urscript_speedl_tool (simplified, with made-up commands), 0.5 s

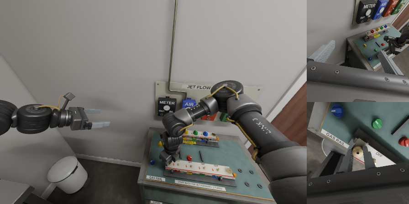R 86 598 296, 0 100 -1, 75 0 66, 25. L -245 327 367, 65 49 58, 67 -1 -74, 110. Base. Camera 714, 0 55 84, 100 0 0

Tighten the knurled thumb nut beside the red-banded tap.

right: speedl(in_tool([0.000, 0.000, 0.000, 0.01, 0.00, 2.09]), a=5)
right: rq_move(212)
left: speedl(in_tool([0.000, 0.000, 0.000, 0.00, 0.00, 0.00]), a=5)
left: rq_move(0)
set_base([0.000, 0.000, 0.000])
